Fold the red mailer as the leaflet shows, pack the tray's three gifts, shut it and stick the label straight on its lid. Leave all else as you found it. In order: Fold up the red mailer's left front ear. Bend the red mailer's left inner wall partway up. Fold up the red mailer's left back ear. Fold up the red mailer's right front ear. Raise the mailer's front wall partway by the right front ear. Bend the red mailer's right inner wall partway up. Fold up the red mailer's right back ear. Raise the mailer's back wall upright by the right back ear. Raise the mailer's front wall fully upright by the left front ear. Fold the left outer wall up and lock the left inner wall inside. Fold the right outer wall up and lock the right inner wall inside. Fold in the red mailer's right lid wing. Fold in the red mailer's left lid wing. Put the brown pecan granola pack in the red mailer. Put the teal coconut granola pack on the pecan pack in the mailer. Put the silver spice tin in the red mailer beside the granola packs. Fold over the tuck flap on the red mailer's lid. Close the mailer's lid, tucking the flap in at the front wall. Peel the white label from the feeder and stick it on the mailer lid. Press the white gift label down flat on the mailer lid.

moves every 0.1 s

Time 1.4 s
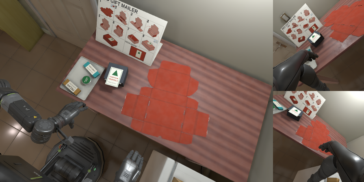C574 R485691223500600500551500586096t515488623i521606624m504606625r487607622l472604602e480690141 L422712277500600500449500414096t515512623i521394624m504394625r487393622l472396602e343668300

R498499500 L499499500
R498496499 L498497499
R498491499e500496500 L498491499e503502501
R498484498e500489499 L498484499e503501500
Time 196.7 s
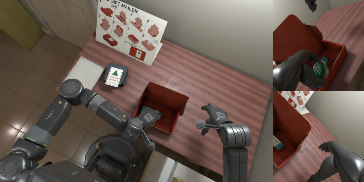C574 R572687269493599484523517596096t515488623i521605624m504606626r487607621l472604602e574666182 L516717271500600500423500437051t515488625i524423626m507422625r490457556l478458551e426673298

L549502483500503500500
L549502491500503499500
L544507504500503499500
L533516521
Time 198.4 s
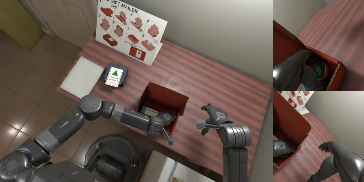C574 R572687269493599484523517596096t515488623i521605624m504606626r487607621l472604602e574666182 L540742276500600500420500440071t515496625i524410626m507411626r490458559l478459553e444684284

Li500492499r500501506l501501505
hold
Li500498500r500499503l500500503
Li501500500r500500502
Li501501500
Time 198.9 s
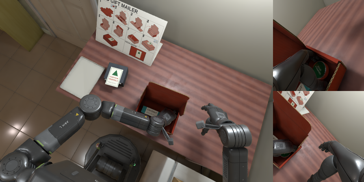C574 R572687269493599484523517596096t515488623i521605624m504606626r487607621l472604602e574666182 L540742276500600500420500440074t515497625i524406625m507409625r490459565l478461559e444684284

Li501502500r500501501l501500501
hold
Li500502500r500500501
hold
Li500502500
hold
R499497505t500509502i500490502m500496500r500495500l500497502 L499493499i501501500
R499495519499501500500t500515502i500485502m500491500r500489500l500493504 L497481499
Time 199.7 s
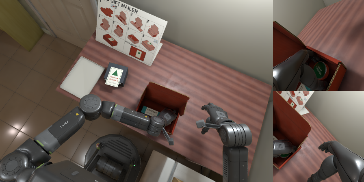C574 R572687271493599484523517596093t515493624i521599625m504603626r487603622l472602603e574666183 L540740276500600500420500440072t515497625i524410625m507409626r490460566l479461559e444684284

R500493535497502501500t500515501i500485501m500489500r500488500l501491504 L495466499
R500491548496503501500t500510500i500489500m500489500r500488500l501490504 L491455499e497477511
R500490554496504500500t500509500i500496500m500489500r500488500l500492503 L488454500502498499500e496476511
R498489556497504499500t500503500i500496500m500489500r500494500l500491502 L486463499506496496500i499500500e494483510
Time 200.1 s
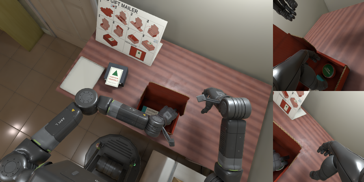C574 R573683291491597479527523594064t515508625i521586626m504588626r487587621l472590609e569663204 L537723276502600502421502439072t515497625i524410625m507409626r490460566l479461559e442676288

R491490551497503499500t500503500i500496500m500495500r500495500 L485476499509493493500e494492507
R475493542497503500500t500502500m500496500r500496500 L485485499511491492500e495496505
R459495532497504500500r500497500 L485488500512490491500
R449498525497504500500t500499500m500499500 L485490500513490491500
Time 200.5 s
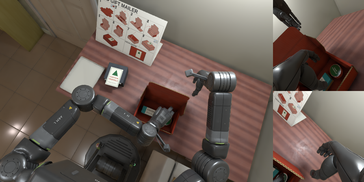C574 R564681306489596475531528591058t515510625i521583626m504583626r487583621l473585609e559658224 L532717277511598516429519432072t515497625i523410625m507409625r490460566l479461559e439673291

R446499521496504500500t500508499i500494499m500497499 L485489501513490490500e498510498
R446500519496504500500t500501500i500499500m500499500 L485490501513490490500e498518496
R448500518497503500500i500502500 L485490501513490490500e498522494
R455500515498503500500i500503500m500501500 L485491501513490491500e499521493
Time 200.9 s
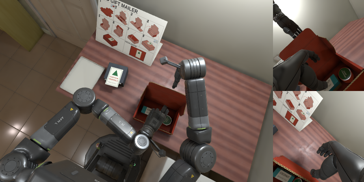C574 R540682316487594470536533588055t515512625i521582625m504582626r487583622l473585609e549656236 L526712278522589539446545428072t515497625i523410625m507409625r490460566l479461559e438679290

R467499511498502500500 L485490501513490491500e499520493
R483500505 L485491501513490491500e499520492
R494499501 L486491500513490491500e500518492
L486491500513490490500e500518491
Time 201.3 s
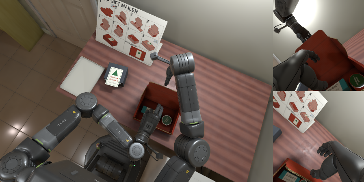C574 R534682318487594469537534586056t515511625i521582625m504582625r487583622l473585609e544656240 L520708280527577558464564432072t515497625i523410625m507409625r490460566l479461559e438687286

L488492500511492491500e499516492
L492495501
L496497501502498499500
hold
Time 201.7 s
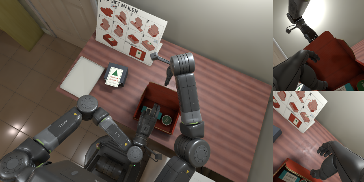C574 R534682318487594469537534587056t515511625i521582625m504582625r487583622l473585609e544655240 L518706280528571565472571435072t515497625i523410625m507409625r490460566l479461559e437691284

L499499499500500500500
R499499499
Lt500503500i500495499m500499500
Lt500515498i500483495m499489497r500500509l500501504
Lt499527492i498474490m499476492r498483537l500497523
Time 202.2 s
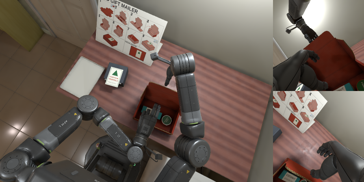C574 R534682318487594469537534587056t515511625i521582625m504582625r487583622l473585609e544656240 L518706280528571565472571435082t515502624i523403624m506406625r490460569l479461561e438691284

Lt500532485i498468484m498469487r494444547l495469543
Lt500524484i498477487m498473487r498421528l489429530
Lt499512490r500430499l489422500
Lt500504495m499493495l496451482
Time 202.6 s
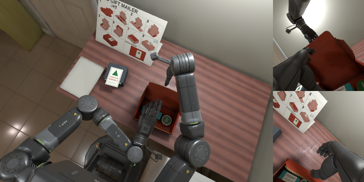C574 R534682318487594469537534587056t515511625i521582625m504582625r487583622l473585609e544656240 L518706280528571565472571435096t515535608i521371608m504372610r487384612l469395601e438691284

Lr501486492l502485488
L499500500t501501499m500499499l502495494
L501504504503500499500r500498499e496507499
R498499498 L503511510506500498500e493515496
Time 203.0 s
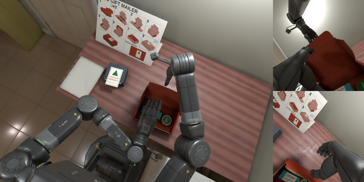C574 R534682318487594469537534587056t515511625i521582625m504582625r487583622l473585609e544656240 L518707280528570565472571435096t515536606i521370607m504370608r488370604l470380589e437692284

R494499489 L503519512508500497500l499496495e489523493
R490499478 L502524511507500496500e487528489
R487499470500501500500 L501525505505500497500e488529486
R486498468 L499523499e490525486
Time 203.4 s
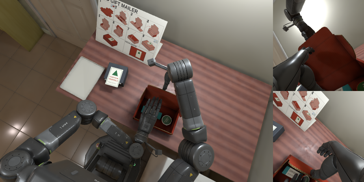C574 R531682312487594469537534587056t515511625i521582625m504582625r487583622l473585609e549659235 L520713285531562572476578442096t514536606i521370607m504370608r488369604l470377586e433702280

R487501472t500500499e516503484 L497525500e491519490
R490503477e515497484 Le493512494
R492506482e513495486 L498522506t506509495
R493509485e512495486 L499522507t506512493e494511495
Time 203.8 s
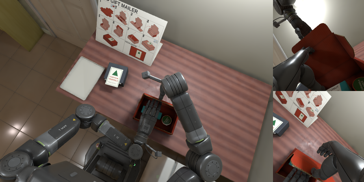C574 R525683299487594470538533587050t515517624i521582625m504582625r487583622l473585609e556659228 L520715283531565569475576440096t511527612i521371608m504370608r488369604l470376585e432706278

R494513486t499493501e510499488 L498523507t507514491e492514493
R494517487t500491501 L499525508t507516490i500499499e492514493
R503497507500500500500t500490501 L501501502500500500500t508518488e501499501
Rt500489501 Lt509520486
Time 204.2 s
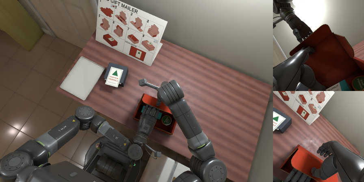C574 R523686295487594469538533586050t515517624i521582625m504582625r487583622l473585609e558659226 L520715282531566568474575439096t512526613i521371607m504371609r488369604l470376585e431708277

R503494508t500490500 Lt506518486
Lt502510491
Li501499499m501497499
L500500500
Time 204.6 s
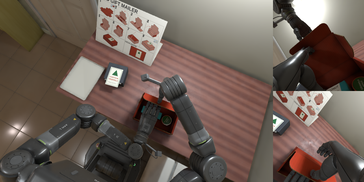C574 R525684298487594469538533586057t515510624i521582625m504582625r487583622l473585609e557657226 L520714283531567568474574439096t517538605i521371607m504371609r488369604l470376585e431707277

R500500501 L501497500503499500500t502509492e502502496
R501500502499500501500t499496500 L501495501504499500500e501503495
R501499502t499497500 L501495502506499498500t501508492e499504496
R500499501t499498500 L500496503507500497500i500500501m500496498e497505497
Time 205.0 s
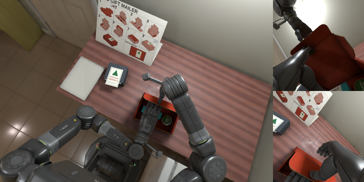C574 R526684299486594468538535586059t516508624i521582625m504582625r487583622l473585609e557657227 L521713284531563571475577442096t519538605i522370607m504371609r488369604l470376585e431709275

Rt499499500 L498501503506500498500t498508493m500496498e495507497
Rt498499500 L497506504e493509495
R497500497t498500500 L496512504500500500500t496508493e492512492
R497501496 L496518504
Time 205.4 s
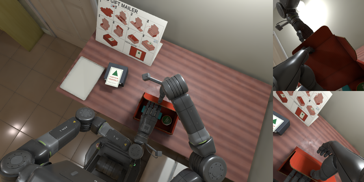C574 R525684298486594469538534586056t515511624i521582625m504582625r487583622l473585609e557657227 L521713284533560573476580445096t519538605i522370607m505368608r488369604l470376585e429712273

R498502496t499498500 L496522502499500501500t495507493
R498502497 L496525502t495508493m498500500
L496524504502499502500t495509492
Lt495511490m499501501
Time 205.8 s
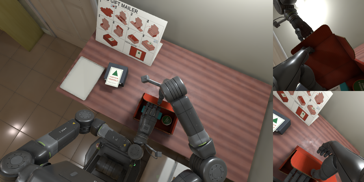C574 R525684297486594469538534586055t515512624i521582625m504582625r487583622l473585609e558658226 L520714283533563570477577441096t516534607i522370608m504368607r488369604l470376585e429713272

R501500503t500496500 L500500502501500500500t495512489m499501501
Lt495513489m499502502
R499500501 L500500502504501498500t496512489
Rt499497500 Lt498510491
